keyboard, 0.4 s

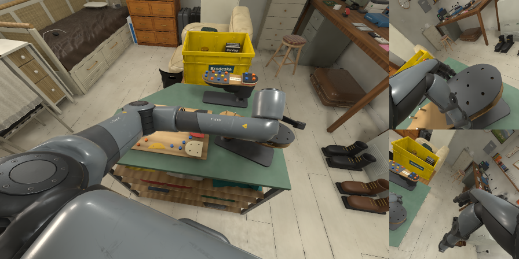R 477 82 229, 0 100 0, 36 0 93, 96, tips 17 -13 122, 29 106 123, 6 107 125, -18 107 121. L 272 447 366, 10 99 2, -50 7 -86, 96, tips 19 25 116, 28 -92 127, 6 -91 124, -16 -86 123. Base. Head 21 53. Camera 1364, 0 79 61, 100 0 0

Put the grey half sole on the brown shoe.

L> d1 f2 x11
